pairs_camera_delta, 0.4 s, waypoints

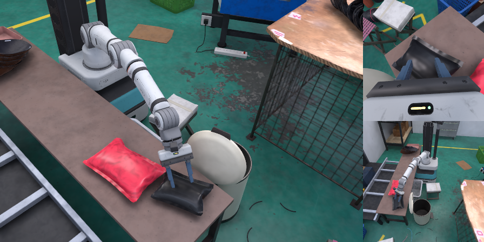R 1 209 1077, 23 96 14, -96 25 -15, 56. Camera 1403, 6 -71 -70

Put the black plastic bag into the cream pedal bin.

position x=+1 y=+36 z=+25 rotation rx=-0.1 ry=+0.0 rz=+0.0
